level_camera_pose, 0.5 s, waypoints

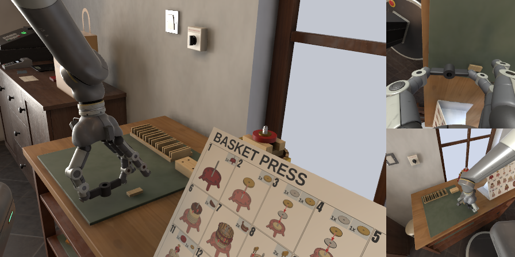R -202 450 736, 13 98 -12, 68 0 73, 86, tips 0 -59 176, 30 100 174, 0 50 178, -30 104 173. Base. Camera 1316, 1 38 93, 100 -3 0
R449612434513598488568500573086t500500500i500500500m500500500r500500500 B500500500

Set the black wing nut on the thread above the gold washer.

R473596438516599493541500591071t500517499i500494502m500477497r500493503
